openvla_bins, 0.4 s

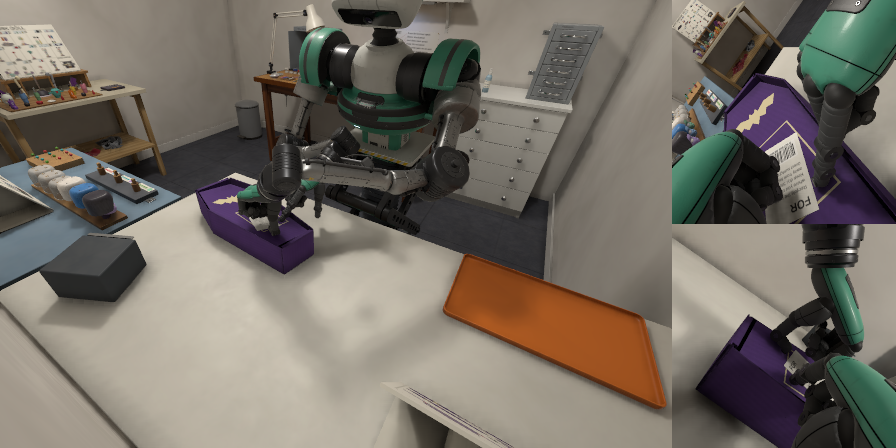R -88 -21 763, -27 89 36, -66 10 -74, 73, tips 15 -12 123, 15 107 123, 6 44 74, -10 41 66, -21 39 59. L -164 3 701, -15 81 56, 60 53 -60, 7, tips 16 -17 107, 20 -37 70, 5 -40 64, -10 -40 66, -21 -39 60. Base. Camera 1272, 3 -81 -59

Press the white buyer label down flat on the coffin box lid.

128 131 130 128 128 128 190 128 128 128 128 127 128 128 128 128 128 128 128 128 128 128 126 127 131 128 128 128 24 128 128 128 129 125 124 128 128 128 128 128 128 128 128 128 128 128 128
